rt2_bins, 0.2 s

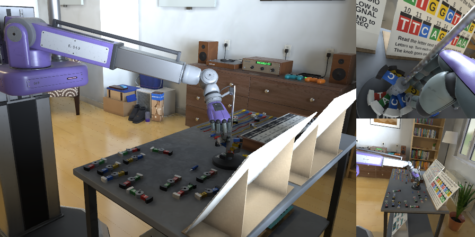R 740 352 102, 10 6 -99, 79 -61 4, 12, tips 15 34 122, 24 62 122, 6 61 122, -8 29 65, -18 31 56. Base. Camera 1295 -597 525, -60 74 -31, 77 64 3

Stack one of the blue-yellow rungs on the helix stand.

0 128 127 131 128 128 128 201 128 124 128 128 132 128 128 132 128 128 128 128 127 128 129 128 128 128
